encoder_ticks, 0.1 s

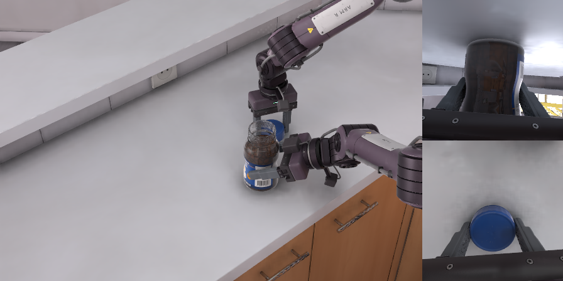R joints 105 18 -142 59 -54 35 -157, 630 -249 916, 0 1 -100, 92 39 0, 64. L joints 91 5 -120 82 -24 -55 140, 654 -82 959, 90 -17 -41, 19 98 0, 73. Torso joints 755. Camera 613 961 1949, 11 -74 -66, -99 -11 -4
3242,2254,437,2720,1436,2448,262,64,3078,2101,677,2984,1780,1426,3637,73,755

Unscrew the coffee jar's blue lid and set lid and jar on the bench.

3242,2253,437,2718,1436,2449,262,93,3078,2100,672,2983,1788,1427,3637,110,755
